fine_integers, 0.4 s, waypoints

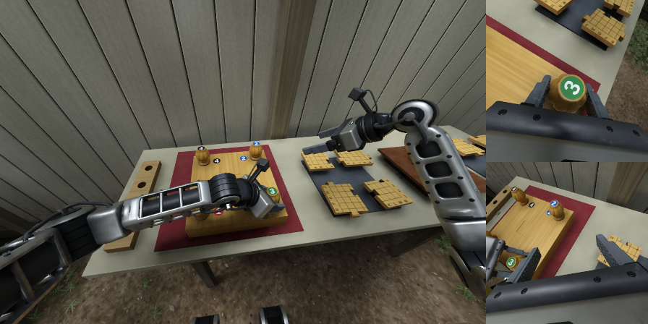R 494 -269 976, 55 50 -67, 67 -74 -1, 100. L 398 -133 844, 29 -67 -68, -92 -39 0, 57. Base. Camera 123 -9 1266, 73 -8 -68, -11 -99 0
49373,-26944,97618,-24532,-9355,-10930,9962,39780,-13327,84356,21117,-14018,9244,5710,0,0,0

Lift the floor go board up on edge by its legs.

49393,-26850,97631,-24529,-9360,-10940,10000,39785,-13298,84694,21121,-13996,9294,9997,-36,-2,3
